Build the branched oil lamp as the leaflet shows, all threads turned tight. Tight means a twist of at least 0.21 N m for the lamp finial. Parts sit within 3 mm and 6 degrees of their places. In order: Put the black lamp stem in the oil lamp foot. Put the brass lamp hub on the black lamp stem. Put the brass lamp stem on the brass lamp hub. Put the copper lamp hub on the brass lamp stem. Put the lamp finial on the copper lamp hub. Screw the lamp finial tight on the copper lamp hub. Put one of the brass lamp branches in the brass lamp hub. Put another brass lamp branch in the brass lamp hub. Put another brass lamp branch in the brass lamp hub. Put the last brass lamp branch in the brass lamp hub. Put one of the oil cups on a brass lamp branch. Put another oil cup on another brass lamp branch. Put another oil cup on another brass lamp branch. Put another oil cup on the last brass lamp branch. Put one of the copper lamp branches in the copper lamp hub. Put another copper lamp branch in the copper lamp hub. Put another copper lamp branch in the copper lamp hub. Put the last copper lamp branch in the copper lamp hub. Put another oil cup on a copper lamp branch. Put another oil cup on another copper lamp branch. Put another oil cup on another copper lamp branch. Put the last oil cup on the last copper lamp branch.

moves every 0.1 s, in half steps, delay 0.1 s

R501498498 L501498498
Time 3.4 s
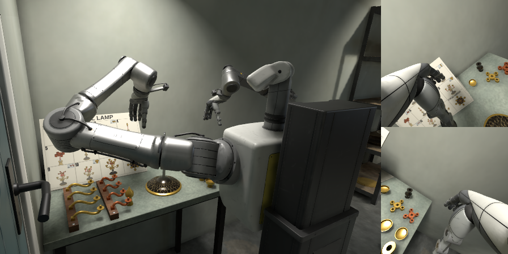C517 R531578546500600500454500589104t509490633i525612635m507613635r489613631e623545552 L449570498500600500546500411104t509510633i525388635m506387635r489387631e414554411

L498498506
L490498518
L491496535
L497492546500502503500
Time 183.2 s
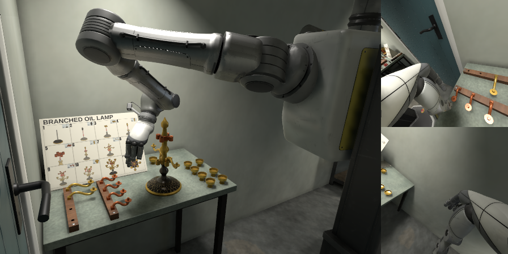C517 R610529543506600502445502583104t509490633i525612635m507613635r489613631e706494507 L450592445482598505510497599014t515471634i516428636m507453580r489457571e447494399

R503526497e496538502 Le502524491
R503520497e496530502 Le501520496
R501514498e495520503 L501500498
R501508498
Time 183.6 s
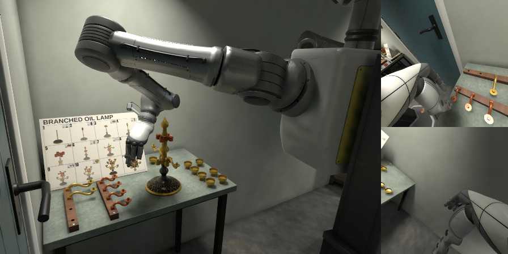C517 R610534542506600502445502583104t509490633i525612635m507613635r489613631e706499507 L450592445482598505510497599014t515471634i516428636m507453580r489457571e447497397

hold
hold
hold
L491502498500494503500
L480506496503488505500
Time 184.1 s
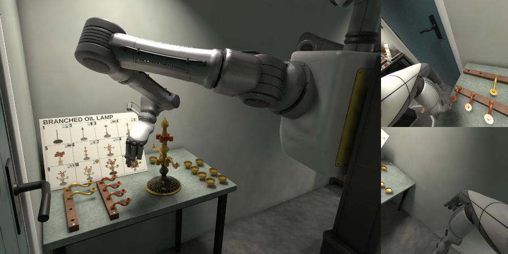C517 R610535543506600502445502583104t509490633i525612635m507613635r489613631e705500507 L450592445482598505510497599014t515471634i516428636m507453580r489457571e447497397

L461514495503478508500
R501500498 L443522498505468512500
L422534501505456518500
L407544503506448521500
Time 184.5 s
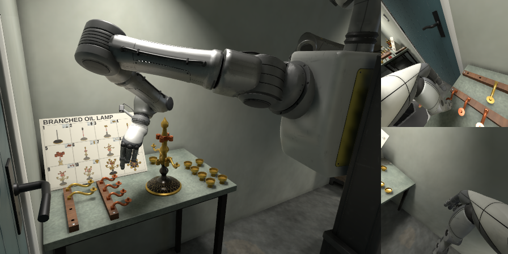C517 R610535543506600502445502583104t509490633i525612635m507613635r489613631e706500507 L443595444476597503496495600014t515471634i516428636m507453580r489457571e447499397

L397554508504444520500
L397562511503446518500
L409562513501458514500
L426558512501472508500e510556562
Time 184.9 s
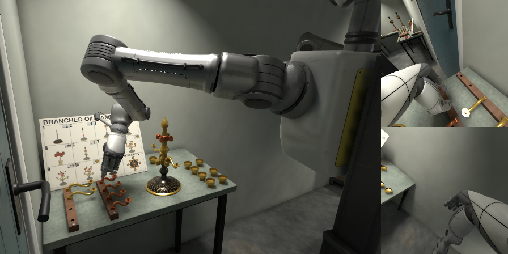C517 R609535543506600502445502583104t509490633i525612635m507613635r489613631e706500507 L422606446464593494460491591014t515471634i516428636m507453580r489457571e447507405

L451546508
L470532503
L487516499
L497504497502500501500
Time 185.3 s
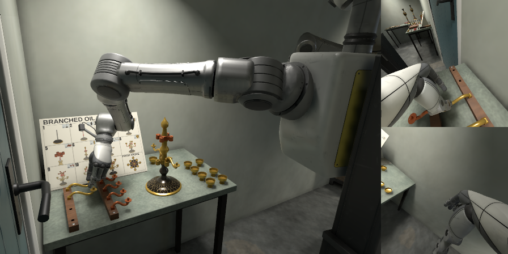C517 R609535543506600502445502583104t509490633i525612635m507613635r489613631e705500507 L410616447463592489449490585014t515471634i516428636m507453580r489457571e448517414

hold
hold
L488514495t500498500i500502500
L475528489t501495500i500505500
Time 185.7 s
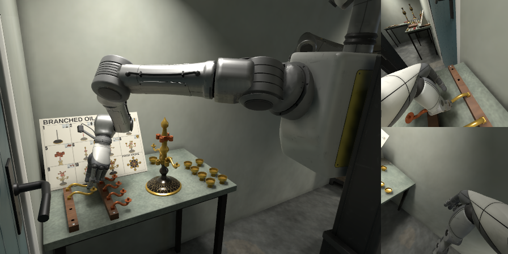C517 R609535543506600502445502583104t509490633i525612635m507613635r489613631e705500507 L409617447462592489449489585014t515471634i516428636m507453580r489457571e449518414

L471536485t500496499i500505499
L474530488t500499500i500502500
L484518491500500503500i500501500
L494506495t500497499i501504499r500500499
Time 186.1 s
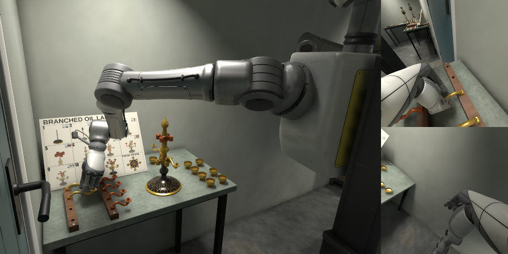C517 R609535543506600502445502583104t509490633i525612635m507613635r489613631e705500507 L403624445463592489449489585008t516467634i517432635m507453580r489457571e450524417

L500500497t500500501i500501500r500500501
Lt500499500i500502500r500500501
Lt500496499i500504499m500500499r500500499
Lt500499500i500501500m500500501r500500499
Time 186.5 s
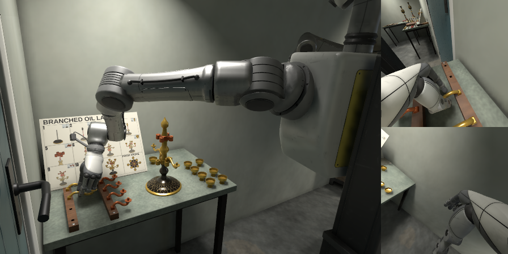C517 R610535543506600502445502583104t509490633i525612635m507613635r489613631e705500507 L402625444462592489449489585007t516466634i517434635m507453580r489457572e450525417

Lt500499500
Lt500498501i500502501m500500501r500500501
L504498498
Lt501496500i501505500
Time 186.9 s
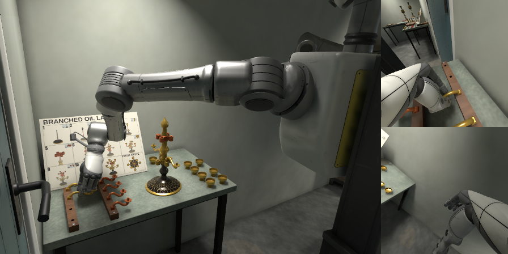C517 R609535543506600502445502583104t509490633i525612635m507613635r489613631e705500507 L402625444462592489449489585003t516464634i517436636m507453581r489457571e450525417

Lt501495500i501505500
Lt501495500
Lt500497499i500504499
L501498498t501491497i502510496m500500497r500500498
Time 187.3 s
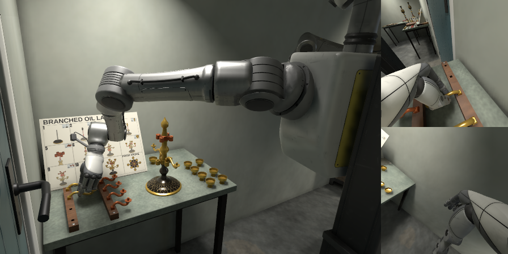C517 R610535543506600502445502583104t509490633i525612635m507613635r489613631e705500507 L403625444462592489449489585000t517461635i517439636m507453580r489457571e450524417

Lt502485494i503516493r500500497
Lt502483494i503517493m500500496r500500497
Lt501483494i502517493m500500497r500500497
L501494498t502483494m500500497r500500497
L501490498t502483494m500500497r500500497
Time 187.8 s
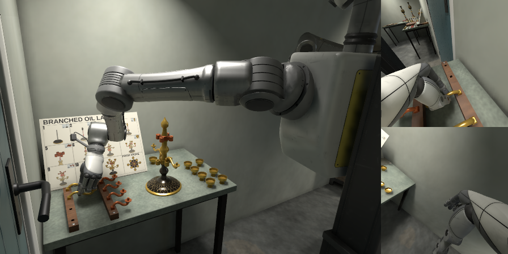C517 R609535543506600502445502583104t509490633i525612635m507613635r489613631e705500507 L402625444462592489449489585000t517460634i518441635m507453576r489457568e450525417

L501482498t502483494m500500497r500500497
L501476498t502483494m500500497r500499497
L504470498t502483494m500500497r500499497
L504470498t502483494m500500497r500499497
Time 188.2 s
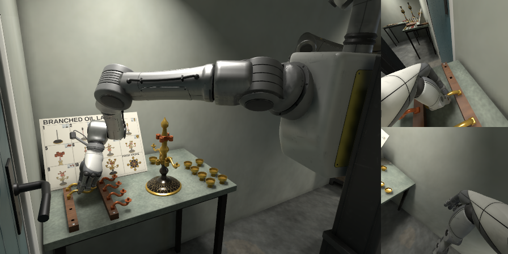C517 R609535543506600502445502583104t509490633i525612635m507613635r489613631e705500507 L402622444462592489449489585000t517460634i517441635m507453573r489456564e449523416

L501478498t502483494m500500497
L501490498t502483494m500500497r500499498
Lt502483494m500499498
Lt502483494m500499498r500498499
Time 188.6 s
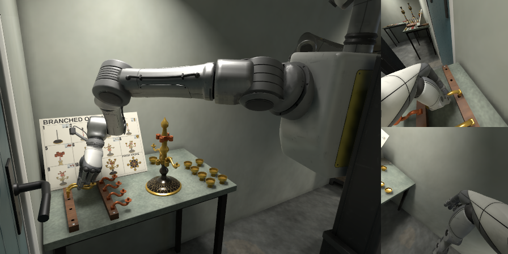C517 R609535543506600502445502583104t509490633i525612635m507613635r489613631e705500507 L402619444462592489449489585000t517460634i517441635m507452569r489455561e449520414

L504494498500498500500t501483494
L511480499501486498500t501483494
L521462497503470497500t501483494
L535440496504446493500t501483494e500470503
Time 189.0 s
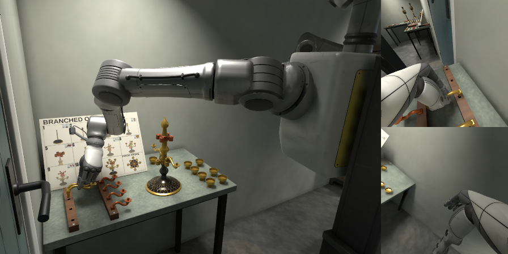C517 R609535543506600502445502583104t509490633i525612635m507613635r489613631e705500507 L403618444462592488446489583000t517460634i517441635m507451568r489453560e449520414

L548424494506424490500t501483494
L559410496512410486500t501483494
L563406494517402486500t501483494
L565406496519398487500t501483494
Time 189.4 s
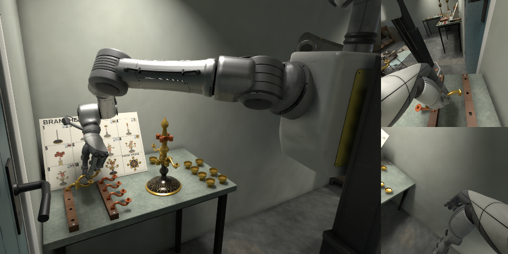C517 R609535543506600502445502583104t509490633i525612635m507613635r489613631e706500507 L412604443476595478413489549000t517460634i517441635m507451567r489453560e447512410

L564412497521396492500t501483494e499430401
L562418501521396494500t501483494e507426392
L560426504518396497500t501483494
L557436510513394498500t501483494
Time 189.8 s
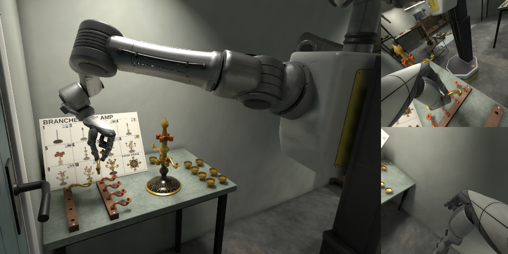C517 R609535542506600502445502583104t509490633i525612635m507613635r489613631e706500507 L425587443496598482403492479000t517460634i517441635m507451567r489453560e447497389

L552446514510394498500t501483494
L546456517508396497500t501483494
L541466520504400495500t501483494
L534480522502412494500t501483494
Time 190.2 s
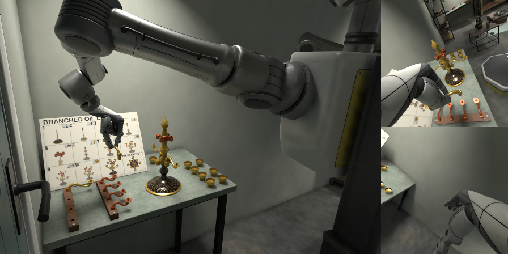C517 R609535543506600502445502583104t509490633i525612635m507613635r489613631e705500507 L436576446507599489442495419000t517460634i517441635m507451567r489453560e453486367

L530488524503422497500t501483494
L524496521504434498500t501483494
L523500520504446498500t501483494
L518504516504458498500t501483494
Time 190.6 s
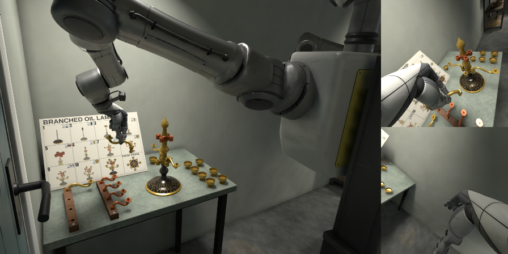C517 R609535543506600502445502583104t509490633i525612635m507613635r489613631e705500507 L441574451514599495494496400000t517460634i517441635m507451567r489453560e458481357

L515504516503464500500t501483494
L514506515504470501500t501483494
L515506513504474501500t501483494
L515508510503474500500t501483494
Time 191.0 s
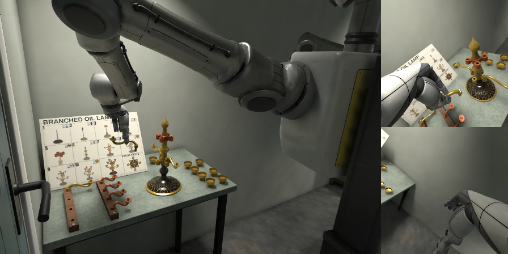C517 R609535543506600502445502583104t509490633i525612635m507613635r489613631e705500507 L444576455515599501522498403000t517460634i517441635m507451567r489453560e459479357

L515510513502474501500t501483494
L517518517502472501500t501483494
L520524523502468501500t501483494
L529538531502474501500t501483494
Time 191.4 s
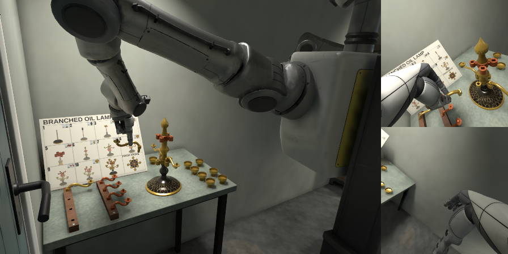C517 R609535543506600502445502583104t509490633i525612635m507613635r489613631e705500507 L447578458514599504538498407000t517460634i517441635m507451567r489453560e458481358

L535546536502482501500t501483494
L535544530502490501500t501483494
L527532518t501483494
L516514506t501483494
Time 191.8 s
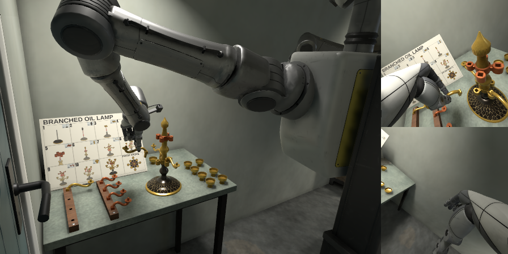C517 R609535543506600502445502583104t509490633i525612635m507613635r489613631e705500507 L453587465513599506551499414000t517460634i517441635m507451567r489453560e453489365

L507502501t501482494
Lt501482494
Lt501483494
L504498501t501483494
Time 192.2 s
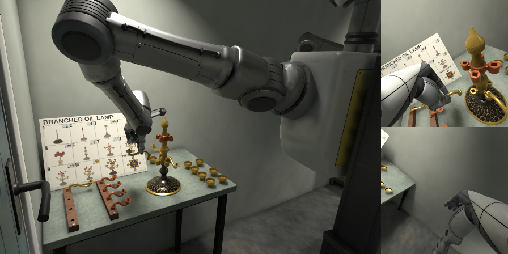C517 R609535542506600502445502583104t509490633i525612635m507613635r489613631e705500507 L454590466512599506551499414000t517460634i517441635m507451567r489453560e452490367

L518500510497500495500t501483494
L532500518492498491500t501483494
L538500520492496491500t501483494
L534502516495496493500t501483494
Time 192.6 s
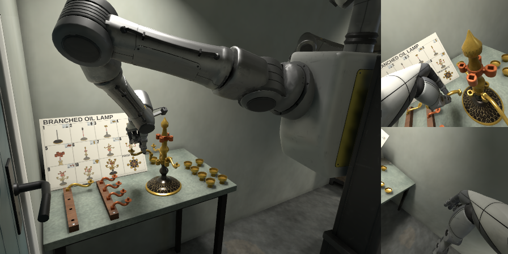C517 R609535543506600502445502583104t509490633i525612635m507613635r489613631e705500507 L457590468516599504551495414000t517460634i517441635m507451567r489453560e451492369

L522502511t501483494
L512502505498500499500t501483494
R503498497 L506502500t501483494
L503504500t501483494
